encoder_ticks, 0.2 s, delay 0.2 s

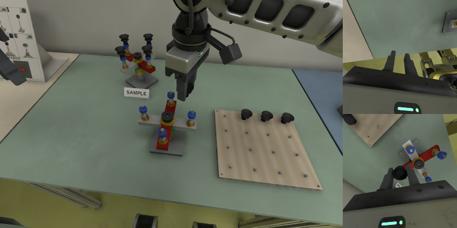R joints 92 13 -82 94 -88 98 15, 410 7 975, 0 -1 -100, -91 41 0, 34. L joints 98 80 -71 119 -75 112 20, 330 349 1052, 0 0 -100, -38 -93 0, 25. Torso joints 377. Base. Camera 115 9 1244, 62 7 -78, 12 -99 0
3092,2196,1112,3112,1047,3166,2217,34,3161,2956,1235,3398,1189,3325,2273,25,377,0,0,2048

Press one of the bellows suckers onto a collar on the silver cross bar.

3121,2031,1121,3031,1066,3172,2304,24,3162,2955,1235,3398,1190,3325,2273,25,377,0,0,2048
